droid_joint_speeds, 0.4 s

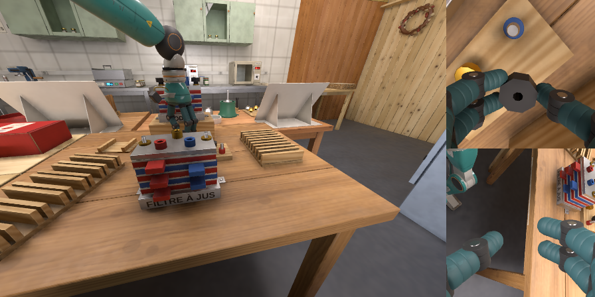R joints 33 51 21 125 -61 110 -173, 296 -223 281, -10 73 -68, 55 61 57, 30, tips 0 -24 145, 12 23 147, -12 23 146. L joints 102 70 -112 81 -69 61 106, 528 370 87, 1 -1 -100, 13 99 0, 23, tips 0 20 145, 12 -19 146, -12 -21 146. Torso joints 473. Base. Head 28 27. Camera 189 43 254, 79 42 -45, 47 -88 0

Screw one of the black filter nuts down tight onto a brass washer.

[0.01, 0.01, 0.00, 0.00, 0.01, 0.00, 0.01, 0.76, 0.000, 0.000, 0.000, 0.000, 0.000, 0.000, 0.000, 0.000, 0.000, 0.45, 0.11, -0.09, 0.52, 0.01, 0.15, 0.82, 0.93, 0.000, 0.003, 0.003, 0.000, -0.003, 0.001, 0.000, -0.003, 0.003, -0.002, 0.000, 0.000, 0.000, 0.00, 0.00]
